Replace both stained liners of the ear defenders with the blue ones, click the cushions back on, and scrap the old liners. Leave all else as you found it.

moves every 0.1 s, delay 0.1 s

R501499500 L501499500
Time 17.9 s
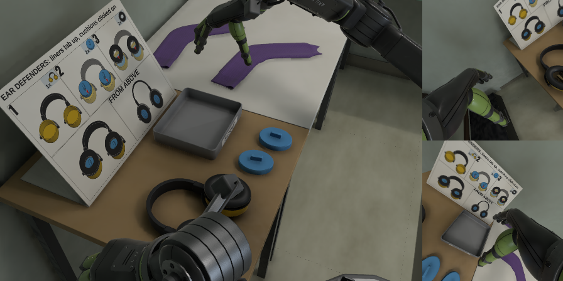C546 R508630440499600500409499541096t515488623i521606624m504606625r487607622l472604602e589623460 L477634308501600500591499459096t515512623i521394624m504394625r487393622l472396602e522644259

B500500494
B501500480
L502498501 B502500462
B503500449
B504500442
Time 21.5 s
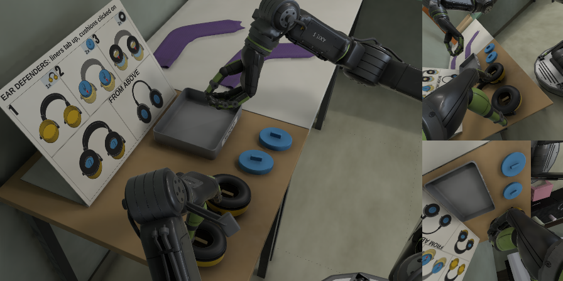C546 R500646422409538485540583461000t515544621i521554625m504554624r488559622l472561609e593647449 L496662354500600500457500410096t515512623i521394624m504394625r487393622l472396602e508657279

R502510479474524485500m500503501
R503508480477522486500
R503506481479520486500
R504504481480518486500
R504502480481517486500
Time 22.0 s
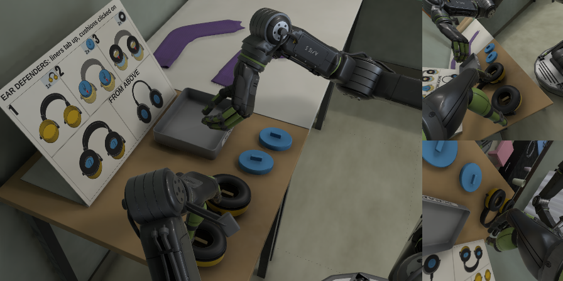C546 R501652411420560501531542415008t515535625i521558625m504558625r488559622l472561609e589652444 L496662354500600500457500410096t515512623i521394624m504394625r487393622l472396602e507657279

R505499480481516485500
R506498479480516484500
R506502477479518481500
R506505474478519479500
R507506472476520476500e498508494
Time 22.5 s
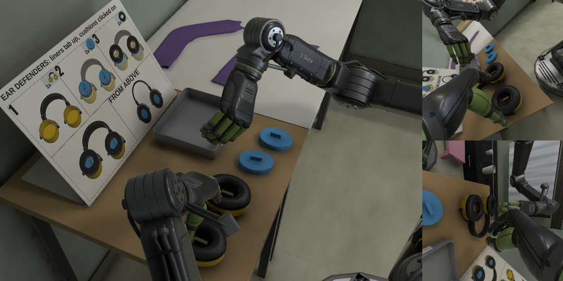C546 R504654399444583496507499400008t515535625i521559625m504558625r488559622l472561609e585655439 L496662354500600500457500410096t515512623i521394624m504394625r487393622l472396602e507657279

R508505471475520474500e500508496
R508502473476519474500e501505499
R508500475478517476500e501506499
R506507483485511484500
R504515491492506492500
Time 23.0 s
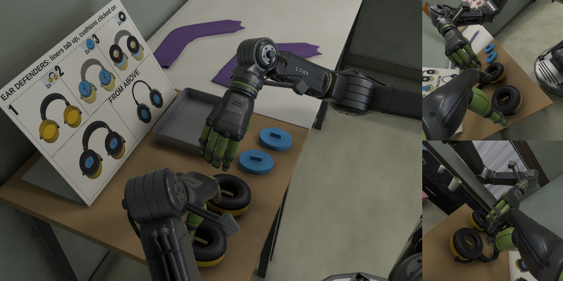C546 R509657383481593470465465413008t515535625i521559625m504558625r488559622l472561609e586660438 L496662354500600500457500410096t515512623i521394624m504394625r487393622l472396602e507657279

R502511497
hold
R502499500
hold
R501499500
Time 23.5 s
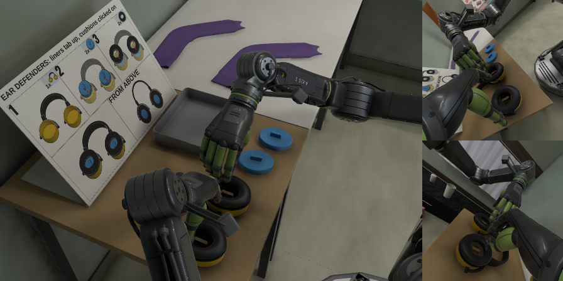C546 R510661381484593466460463416008t515535625i521559625m504558625r488559622l472561609e587662438 L496662354500600500457500410096t515512623i521394624m504394625r487393622l472396602e507657279

hold
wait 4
R503498500 L503498500
hold
R502498501
hold
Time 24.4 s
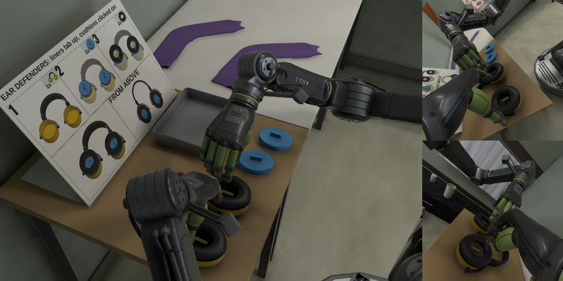C546 R510661381484593467460463416008t515535625i521559625m504558625r488559622l472561609e587662438 L497662354500600500457500410096t515512623i521394624m504394625r487393622l472396602e507657279

hold
R498512494 L500509501
R496525490 L499519501500499500500
R497528492 L499525500
R500523498 L500527500
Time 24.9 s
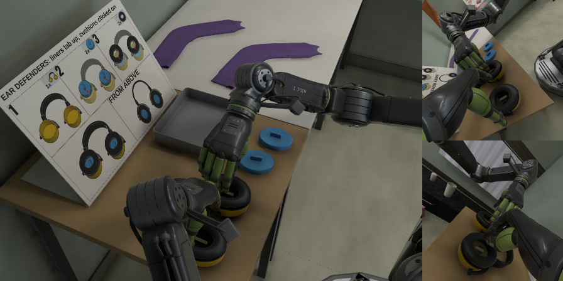C546 R508669379484593467460463416008t515535625i521559625m504558625r488559622l472561609e587667436 L496669354500600500458500409096t515512623i521394624m504394625r487393622l472396602e509660277

R502513500 L501523500
R502503501 L501517500
L501509500
hold
hold
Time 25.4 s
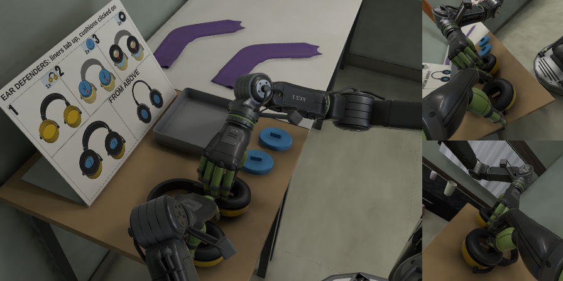C546 R508672379483593466460463416009t515535625i521559625m504559625r488559622l472561609e588669436 L496678354500600500458500409096t515512623i521394624m504394625r487393622l472396602e512662274

Rm500499500
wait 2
R501501500 Lt500489501i500511501m500512500r500512500l500509504
hold
Rm500499500 Lt500487501i500513501m500512500r500512500l500507504
Lt500497501i500500501m500499500r500504500l500503502
Lt500486502i500506502m500501500
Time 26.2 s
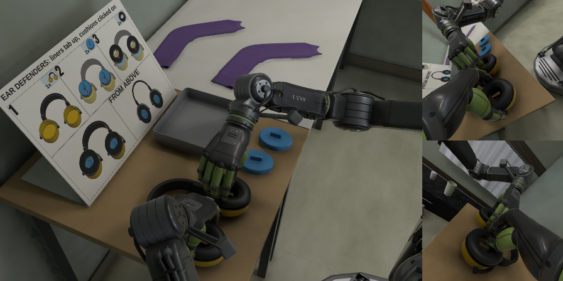C546 R508672379483593466461462416009t515535625i521559625m504559625r488559622l472561609e588669436 L496678354500600500458500409080t515500625i521405626m504405625r488406622l472404607e512662274

L501498500t501469500i499515502m500506500
L501494500t502457496i499523501m500510500
Rm500499501 L501487501m500510500
L500473501t502460494i499525500m500512500r500501500
L496466502t502461494r500502500
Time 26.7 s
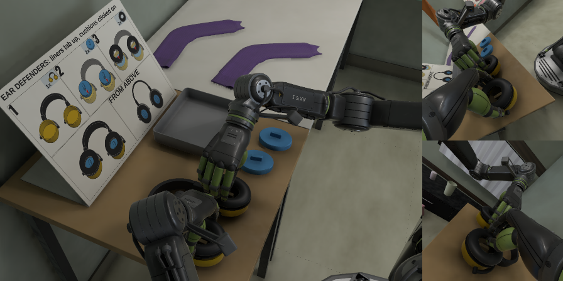C546 R508672378483593466461462416008t515535625i521559625m504558625r488559622l472561609e588669436 L496672354500600500458500409076t515495626i521404626m504404625r488406622l472406607e510661276

L477473509
R501500501 L457484517500499500500r500506500
R501489501501500498500 L447492521
R502477503504500497500 L445497522
R504472507512499495500m500500499e488459506 L448499520500499501500
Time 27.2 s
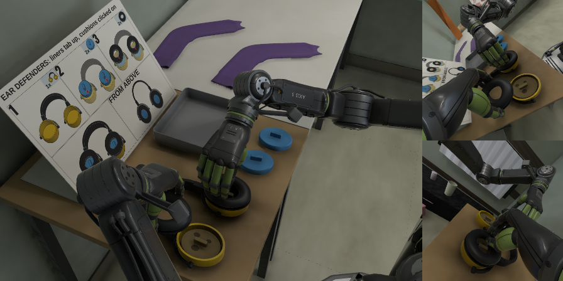C546 R509667380487595471460468414008t515535625i521559625m504558626r488559622l472561609e587664436 L470664363501600500459501409076t515495626i521405626m503405625r487408621l472406607e502655296

R506477511520499491500m500501499e487445506 L452498519
R506482512521500490500e489447501 L457506516
R505486509516500492500e492455498 L464521514
R503490506510500495500e496471497 L476533510
Re497488497 L490541505
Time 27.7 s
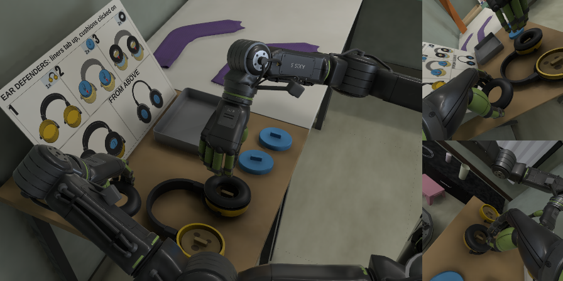C546 R511660386500600499458499409009t515535625i521559625m504559625r488559622l472561609e582640437 L452672370501600500459500409076t515495626i521405626m503405626r487408621l472406607e500645316

R501498500501500500500 L498538501
L501529499500499501500
L501514499
L502506500
hold
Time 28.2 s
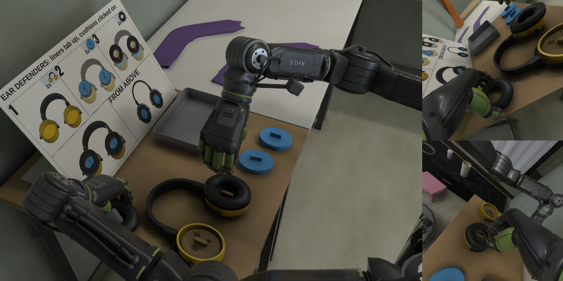C546 R511660386500600500458500409009t515535625i521559625m504559625r488559622l472561609e582639437 L451686370500600500460500408076t515495626i521405626m503405626r487408621l472406607e501652314

hold
Rt500499500i500501500m500501500r500502500l500502500 Lt501463495i499523500m501511499
Rt500487500i500513500m500513500r500509499l500510500 Lt500482500i500511501m501505500r500502500
Rt500475500i500522501m500525501r500523500l499521501 L502498500t500501500i500499500m500499500r500499500
Rt500465500i500534500m500530501r500530501l500528499 Lt500502500i500497500m500497500r500497500l500498499
Rt500465499i500535499m500532501r500529502l501528495 L501497500t500504500i500499501m500495500r500495500l500496498
